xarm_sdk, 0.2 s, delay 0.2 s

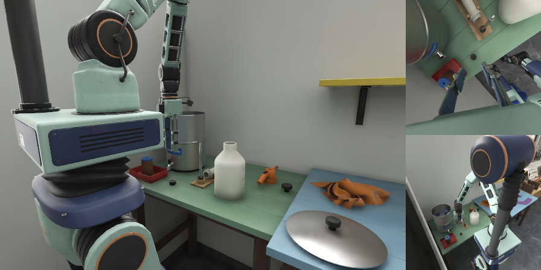R 349 195 176, 0 0 -100, -24 -97 0, 48. Base. Camera -176 -486 388, 71 68 -20, 69 -72 -1
arm.set_servo_cartesian([349.4, 194.6, 175.5, -179.7, 0.1, -14.0])
arm.set_gripper_position(297)
base.move(0.0, 0.0, 0.0)

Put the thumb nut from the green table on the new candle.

arm.set_servo_cartesian([349.3, 195.6, 85.7, -179.5, -0.5, -1.6])
base.move(-0.1, -0.2, 0.0)
